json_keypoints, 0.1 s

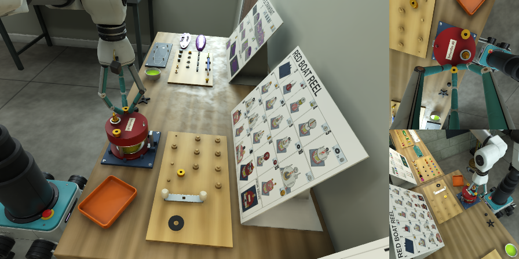R 453 39 113, 0 0 -100, -98 20 0, 14, tips 0 -13 200, 11 7 200, -11 8 199. Base. Camera 662 -470 530, -2 73 -68, 99 8 6
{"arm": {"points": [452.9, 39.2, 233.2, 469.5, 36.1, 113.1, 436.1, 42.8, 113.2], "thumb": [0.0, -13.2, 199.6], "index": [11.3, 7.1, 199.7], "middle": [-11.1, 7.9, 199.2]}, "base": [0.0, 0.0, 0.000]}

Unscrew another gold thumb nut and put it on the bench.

{"arm": {"points": [452.9, 38.7, 234.2, 461.4, 43.5, 114.2, 443.6, 34.4, 114.2], "thumb": [0.0, -4.1, 196.7], "index": [0.5, -3.0, 194.8], "middle": [-1.4, 0.3, 195.3]}, "base": [-0.1, 0.1, 0.000]}
